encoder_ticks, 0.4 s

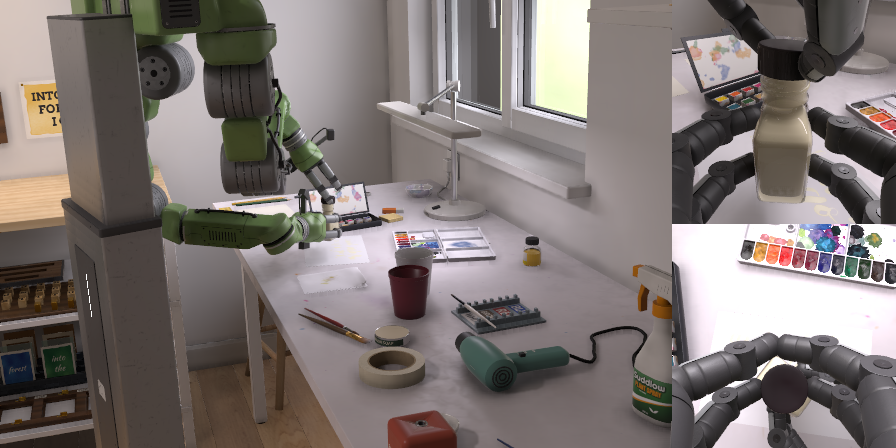R joints -58 22 40 51 103 128 -69, 482 207 146, 50 -17 -85, -31 -95 0, 0, tips 19 -9 140, 18 3 138, -18 21 146, -18 -22 146. L joints -38 -41 39 87 74 86 -22, 458 204 75, 81 56 -18, 57 -82 0, 27, tips 18 21 145, 18 -22 146, -18 -23 146, -18 22 146. Torso joints 645. Base. Camera -527 -1574 649, 48 84 -27, 86 -51 -5
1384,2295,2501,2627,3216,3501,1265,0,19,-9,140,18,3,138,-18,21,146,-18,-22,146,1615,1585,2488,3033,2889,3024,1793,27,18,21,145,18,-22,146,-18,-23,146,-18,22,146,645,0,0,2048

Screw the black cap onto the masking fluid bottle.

1384,2292,2495,2631,3222,3493,1274,15,19,-13,142,18,7,141,-18,4,139,-18,-4,139,1615,1585,2488,3033,2888,3024,1793,13,18,-11,129,19,24,118,-17,24,117,-17,-24,118,645,0,0,2048
